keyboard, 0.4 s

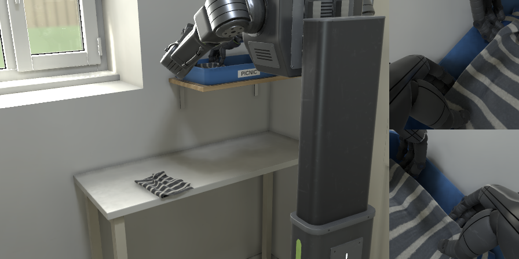R 82 246 1787, -23 97 6, -73 -21 65, 25, tips 12 21 104, 18 58 105, 3 58 105, -11 58 102, -23 59 92. L -12 254 1728, 2 98 22, 23 21 -95, 24, tips 12 -21 104, 18 -58 105, 3 -58 105, -11 -58 102, -23 -60 92. Base. Camera 1420, -1 29 96, 100 3 0

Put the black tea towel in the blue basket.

R> r2 z9 thumb 0 -3 0 index 0 2 0 middle 0 2 0 ring 0 3 0 little 0 2 0 L> r2 z10 thumb 0 3 0 index 0 -3 0 middle 0 -2 0 ring 0 -3 0 little 0 -2 0
